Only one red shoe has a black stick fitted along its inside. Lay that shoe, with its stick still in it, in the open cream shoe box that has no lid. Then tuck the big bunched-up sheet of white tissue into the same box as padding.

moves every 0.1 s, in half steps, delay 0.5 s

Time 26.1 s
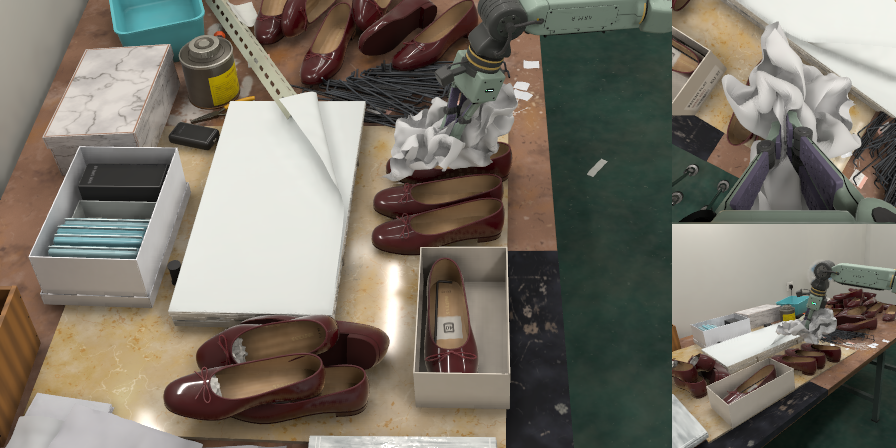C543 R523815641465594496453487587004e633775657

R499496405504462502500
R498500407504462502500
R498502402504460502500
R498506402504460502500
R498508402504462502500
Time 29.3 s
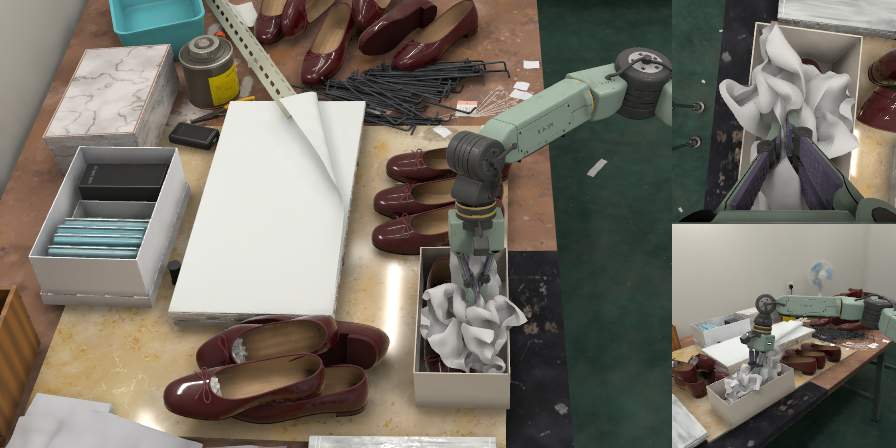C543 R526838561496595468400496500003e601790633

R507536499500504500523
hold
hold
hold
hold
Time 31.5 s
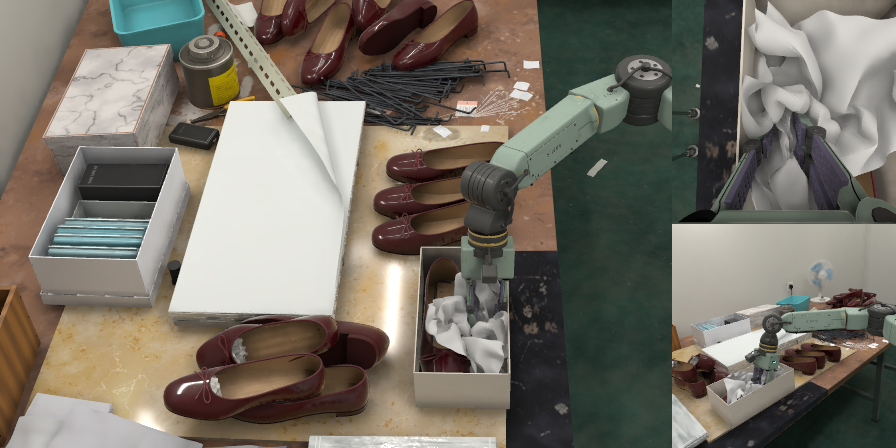C543 R530852561494594467400496506026e603797638

R493418487502524496500
R493426487502528496512
R495450493502532496500
R497472496502534496507
R498486499502536496500
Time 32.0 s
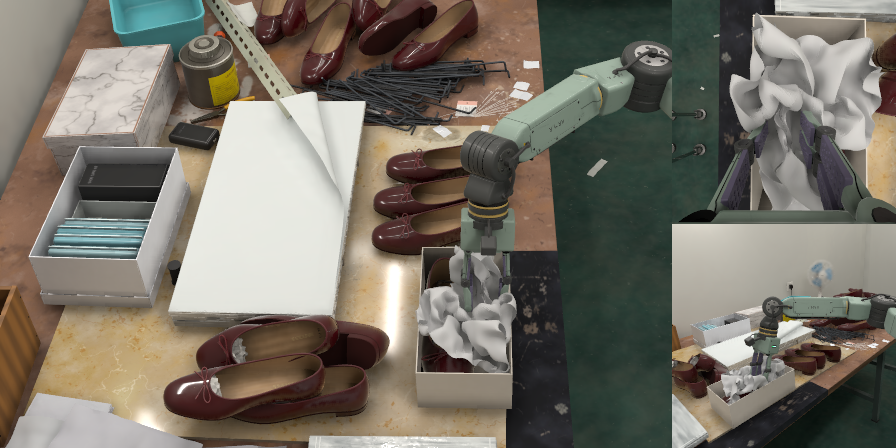C543 R530836563494595468401497511045e604789638

R498492499504536497507
R498494499505538496500
R498494499502536496507
R497496501502536496500
R499496502502536496507e499488493
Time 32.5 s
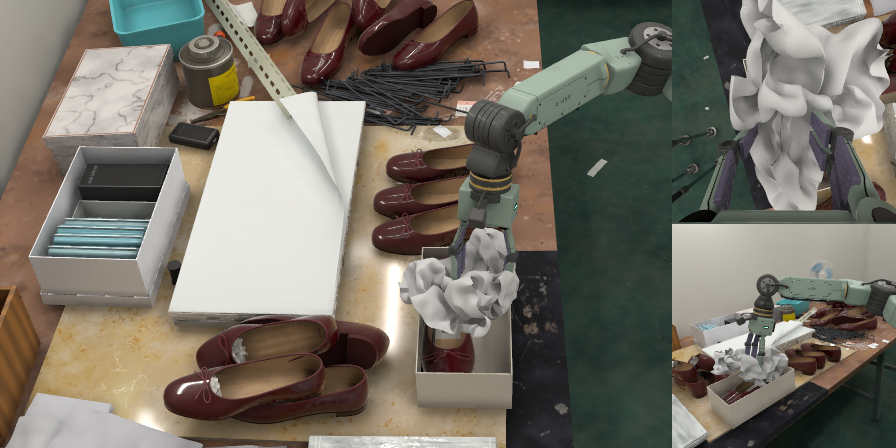C543 R528820560489595472407500537068e605777634

R500494500502536496500
R498494499502536496507e493500492
R498494499503536495500e489510490
R498496499503538495507e488514489
R499496502502538496500
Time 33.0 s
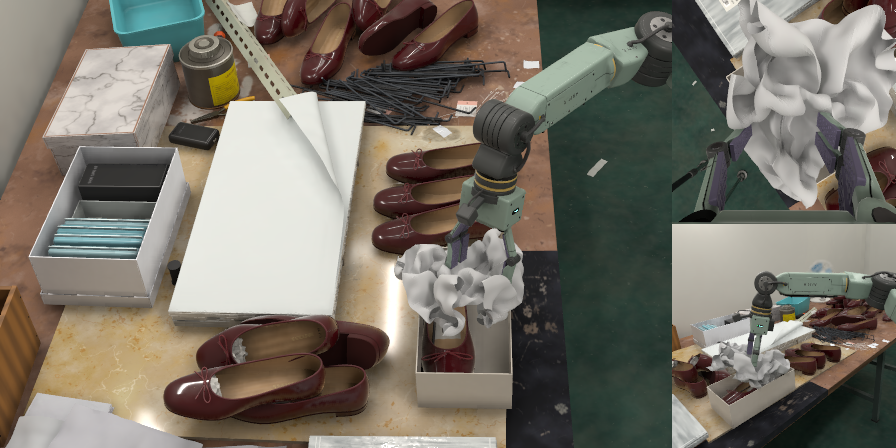C543 R528819560484596479424501566080e606771632

R499494502502536496506
R500494500502536496500e491498487
R498494499504536497506e485510486
R498494499505538496500
R500494500503536495507
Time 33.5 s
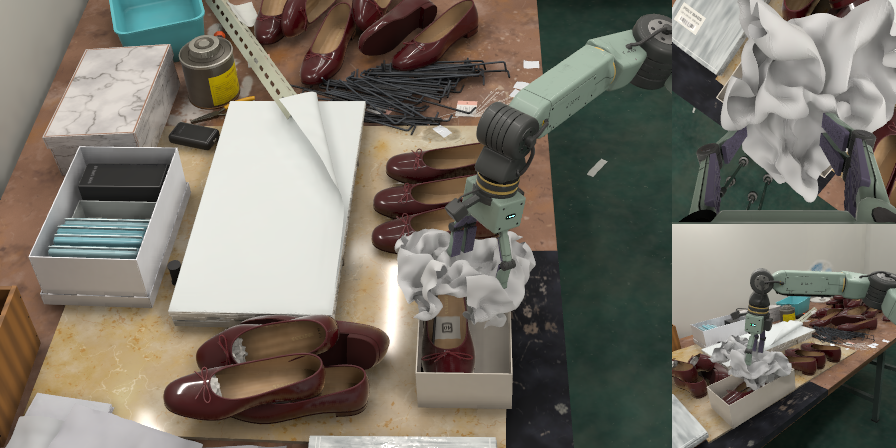C543 R528817560482598487451502587093e604772629

R500494500502534496500
R499496502502530496504
R500496500501524498500
R500498500501518498500
hold
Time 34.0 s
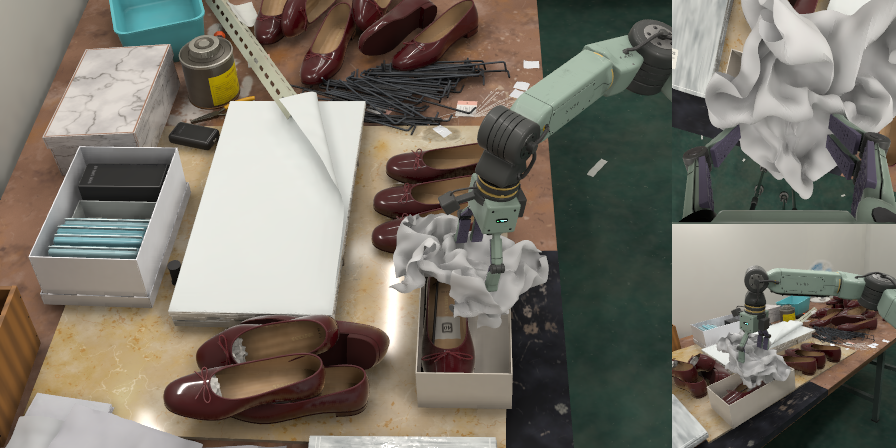C543 R527816560482598496483501599104e602771626

hold
hold
hold
hold
hold
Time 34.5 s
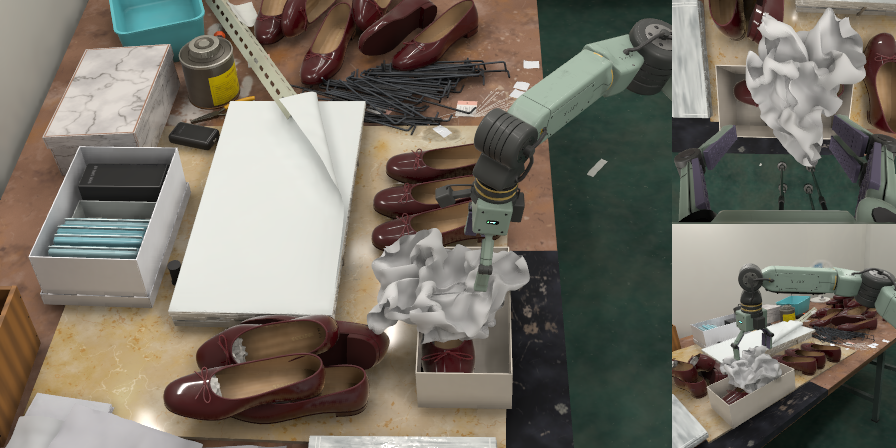C543 R527814560484599501508500600111e601768622

hold
hold
hold
hold
hold
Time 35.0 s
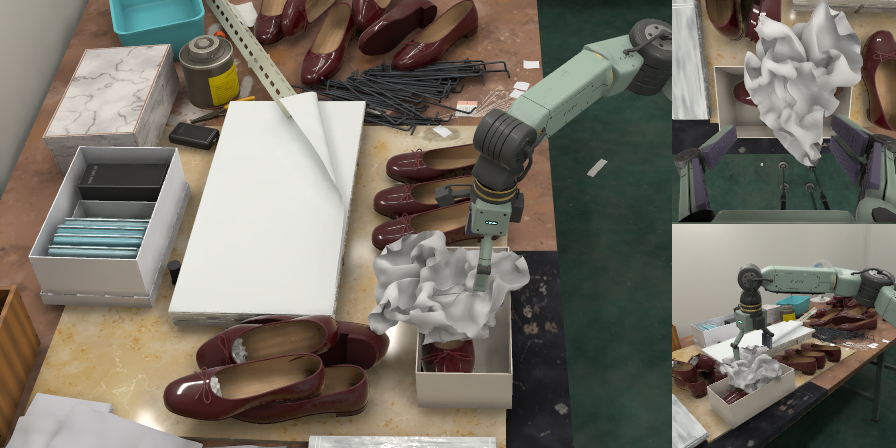C543 R527815561485599501509500600111e601768622

hold
hold
hold
hold
R488510505501500507497
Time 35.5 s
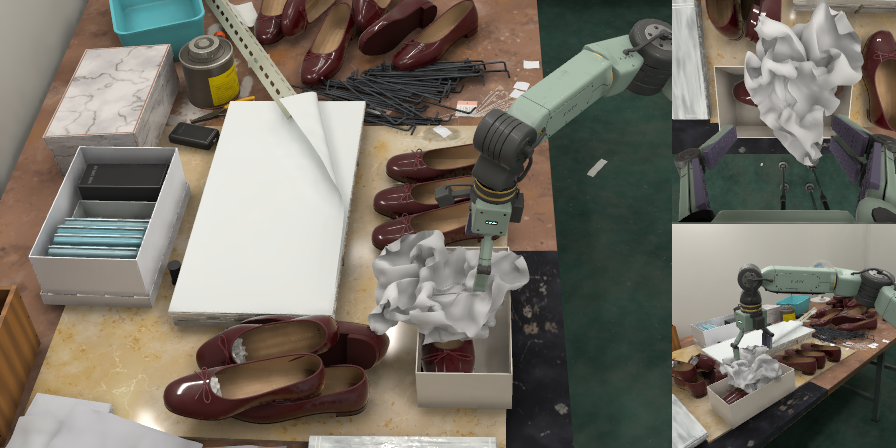C543 R527815561485599501509500600111e601768622

R475522510500500513500
R462536517500500518493
R456544520500498522495
R462548517499498520500
R471546512500498513500
R479546510500500509500
R486544506
R491544504
R492546503
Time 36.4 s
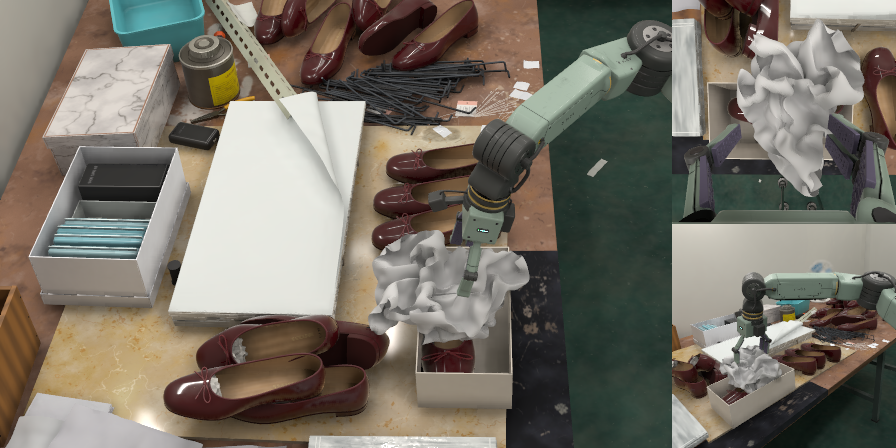C543 R520821564473596501508501600103e601772625

R492542503
R494534504
R495520502
hold
hold
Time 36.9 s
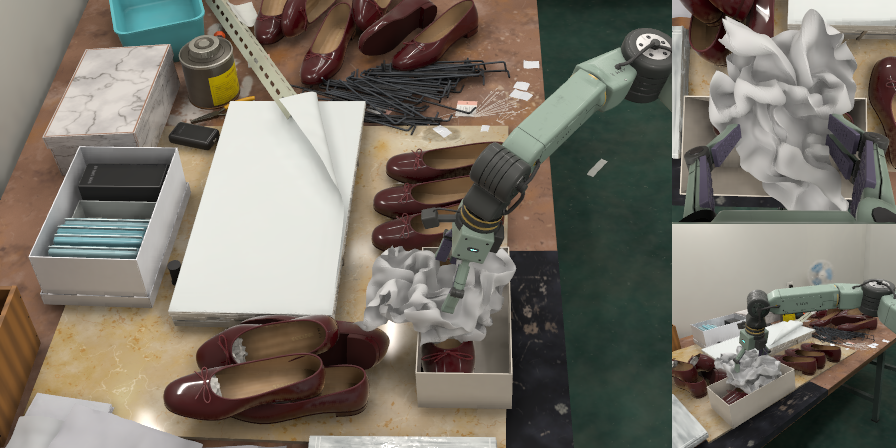C543 R515833566466594501508502600103e601777628

R502500501500500500490
R502500501500500500490
R500500500500500500490
R498500499500500500490
R500500500500500500490
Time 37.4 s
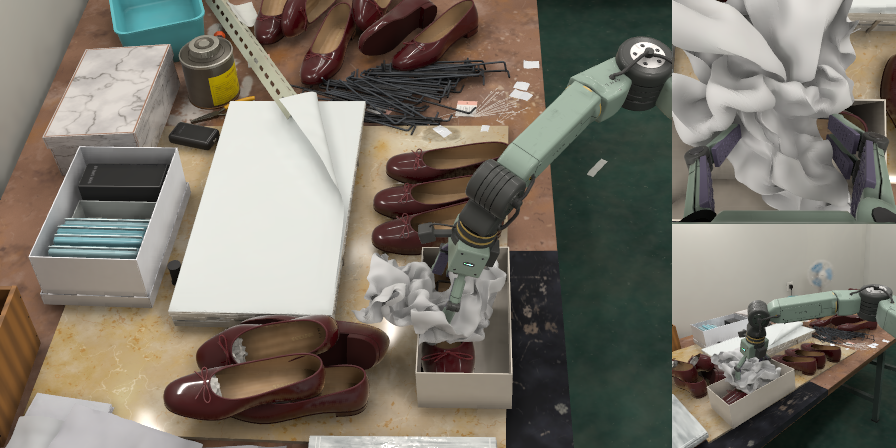C543 R513841566466594501508502600103e600781628

R500500500500500500490
R500500500500500500490
R500502500500500500490
R500502500500500500490
R500502500500500500490
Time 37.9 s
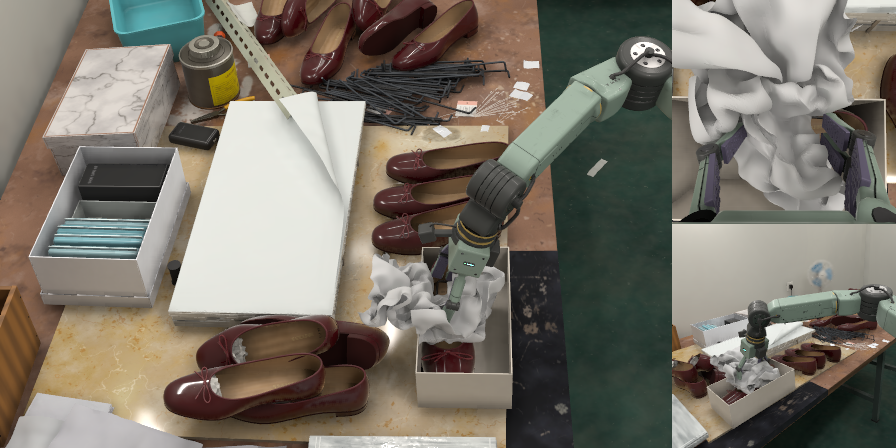C543 R513840566466594501508502600089e600781628

R500502500500500500490
R500502500500500500490
R500502500500500500490
R500502500500500500490
R500502500500500500490
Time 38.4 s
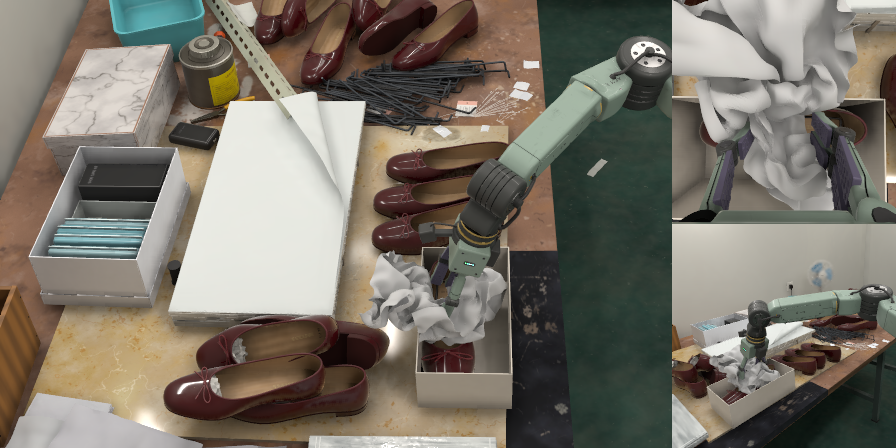C543 R514840566466594501508502600067e600781628

R500502500500500500490
R500502500500500500490
R500502500501500498490
R500502500501500498490
R500502500500500500490
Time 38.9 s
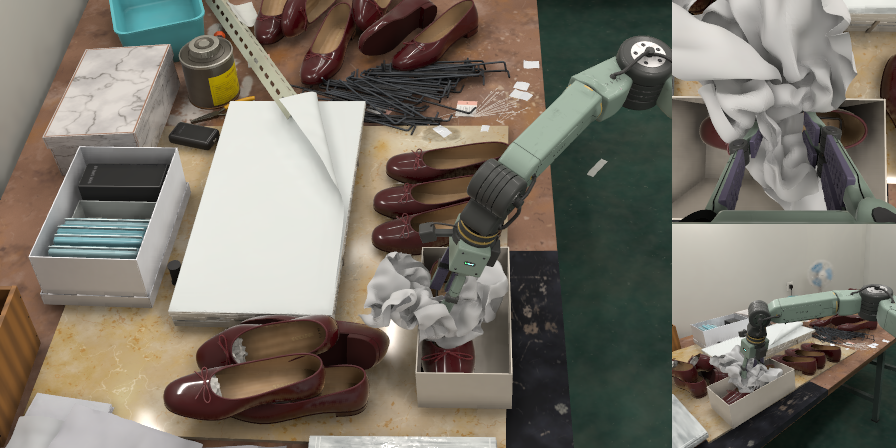C543 R514840566466594500508502600046e600781629

R500502500500500500490
R499500502500500500490
R500500500500500500491
R500500500502500501492
R500500500502500501495
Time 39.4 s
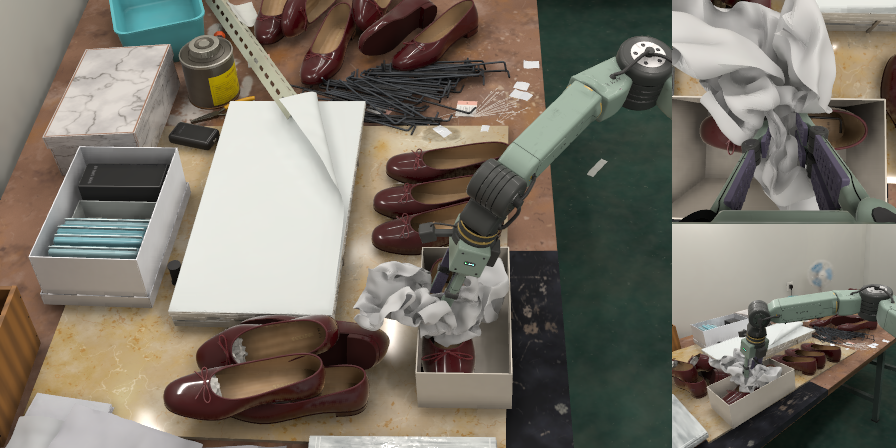C543 R514840566466594500508502600027e600781628

hold
hold
hold
hold
hold
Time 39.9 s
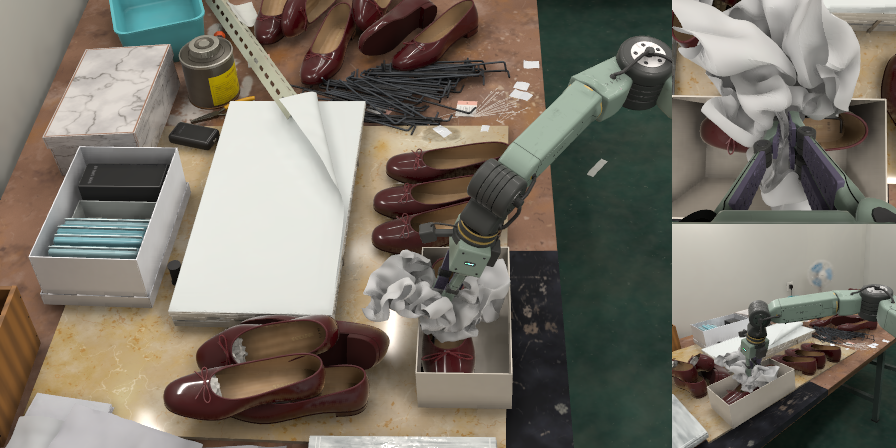C543 R514840566466594500507502600007e600781629

hold
hold
hold
hold
hold
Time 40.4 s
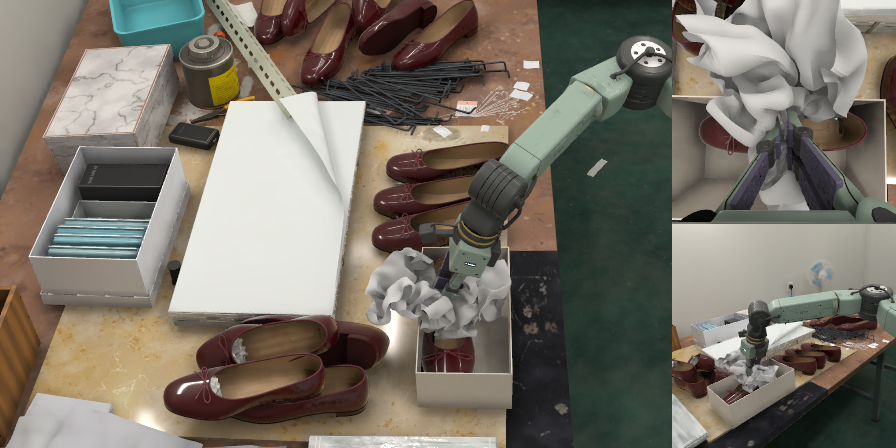C543 R514840566465594501507502600004e600781629

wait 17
R501478498500494500500
R505456496503488499500
R505434494504482502500
R506428492504476502500
R508440493504472502500
R508460493506470501500
R506480492506466501500
R506490492506462501500
R505496494505462503500
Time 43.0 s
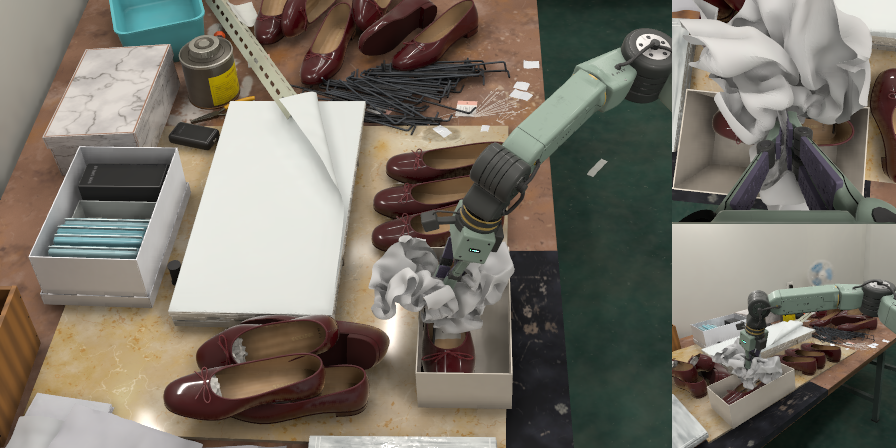C543 R514830565465594499497500600004e601777629

R505496494505462503500
R505496494505462503500
R507496495505462503500
R507496495505464503500
R508496493508462502500
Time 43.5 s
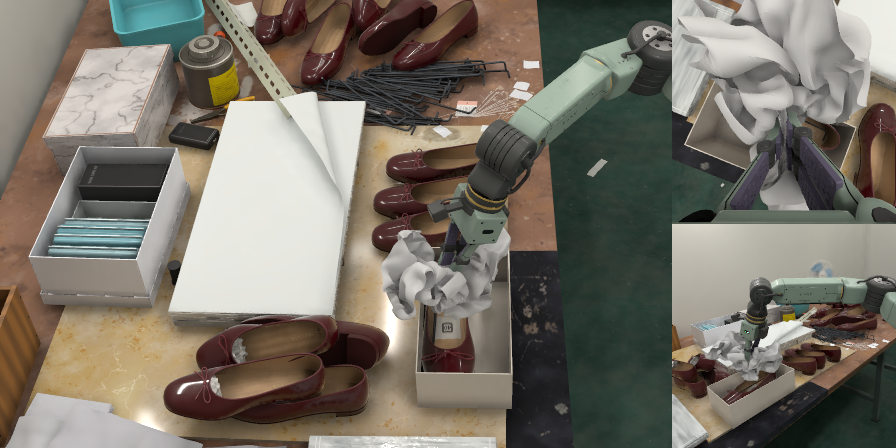C543 R517822563465593493467495594004e603775630

R506496492508462502500
R506496492505462503500
R505496494505464503500
R507496495505464503500
R506496492506462501500
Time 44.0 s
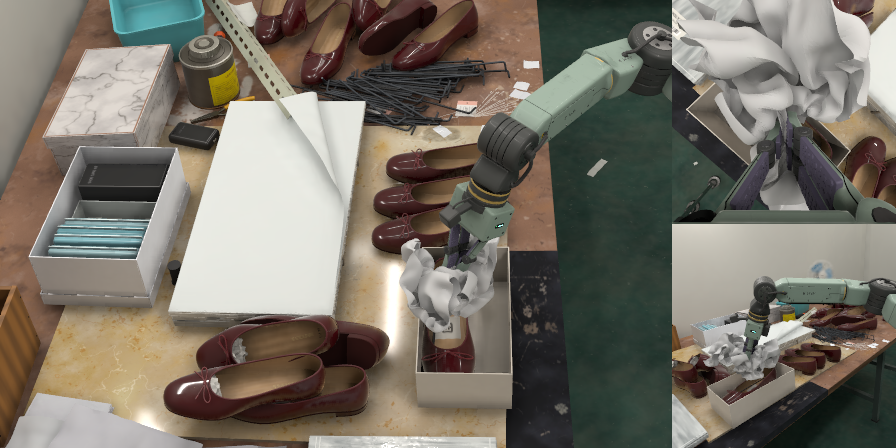C543 R518821562466593486437489577004e604777632

R507496495506462501500
R507496495505462503500
R507496495507464504500
R505496494507464504500
R506496492506462501500
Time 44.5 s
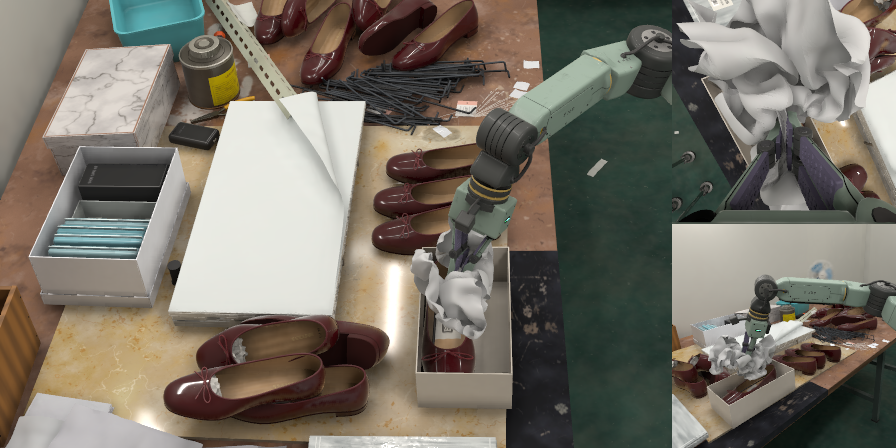C543 R520820560470593480415483550003e603779633

R507496495506464501500
R505496494505468503500
R505498496504474502500
R504498497502482501500
R501500498502490501500
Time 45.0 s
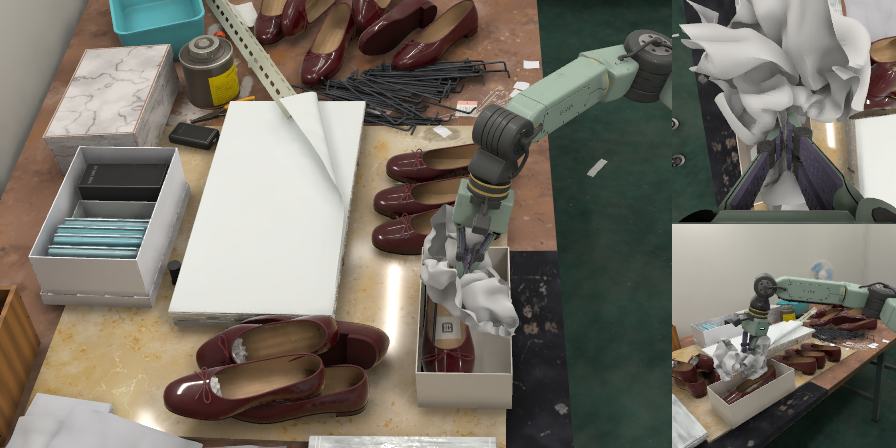C543 R522819558475594476404479517003e603781632

hold
R500500500
hold
R502500501501502498500
R501508503503506495500
